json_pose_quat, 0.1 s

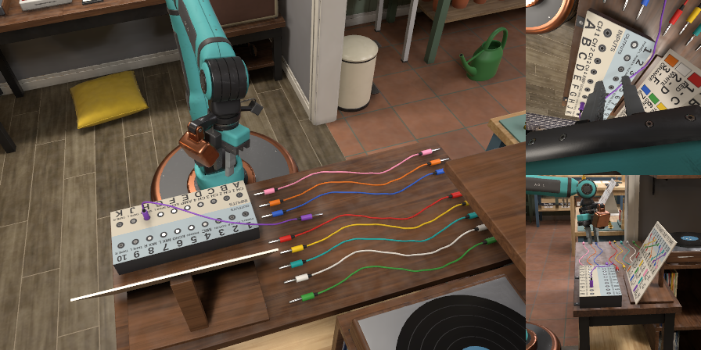R 456 114 983, 16 -11 -98, 59 81 0, 25. Camera 1148 280 1726, -67 -7 -74, -5 100 -6
{"arm": {"position": [0.456, 0.114, 0.983], "rotation": [0.094, 0.306, 0.947, -0.028], "gripper": 0.025}}

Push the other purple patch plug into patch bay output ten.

{"arm": {"position": [0.463, 0.168, 0.974], "rotation": [0.001, 0.410, 0.912, -0.001]}}
